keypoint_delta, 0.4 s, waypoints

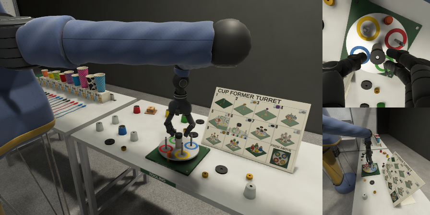R 81 578 1000, 0 100 0, -95 0 30, 41, tips 0 -33 177, 15 31 178, -15 31 178. Base. Camera 710, -1 40 91, 100 2 0

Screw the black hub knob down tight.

R500500502500500549500499452t500500500i500500500m500500500 B500500500
